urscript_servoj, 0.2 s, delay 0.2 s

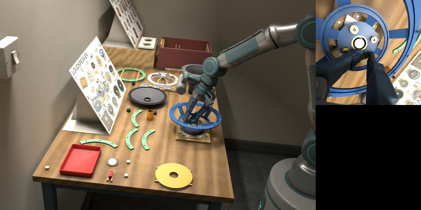R joints 7 14 117 22 35 35, 544 -9 55, 28 18 -94, 80 50 34, 17. Torso joints 15. Base. Camera 185 1121 762, 35 -80 -49, -90 -44 8
servoj([0.1214, 0.2421, 2.0437, 0.3799, 0.6194, 0.6033])
rq_move(208)
set_torso([0.015])
set_base([0.000, 0.000, 0.0000])

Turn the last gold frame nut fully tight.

servoj([0.1286, 0.2477, 2.0565, 0.4044, 0.6046, 0.5740])
rq_move(255)
set_base([0.000, 0.000, -0.0003])
